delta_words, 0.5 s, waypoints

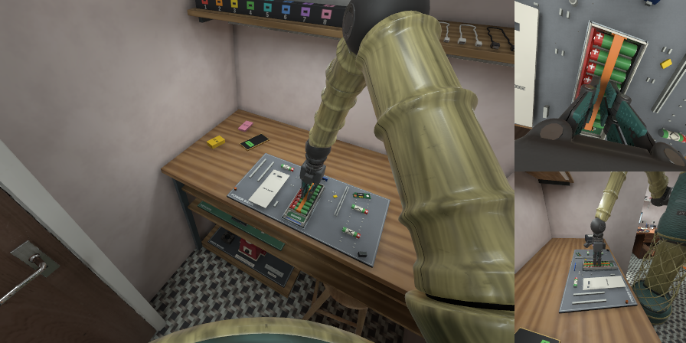R 208 738 652, 0 100 0, 86 0 -51, 13. Base. Camera 797, 0 69 72, 100 0 0

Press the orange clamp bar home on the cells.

R down 5 tipaway 0 close 13 B500500500
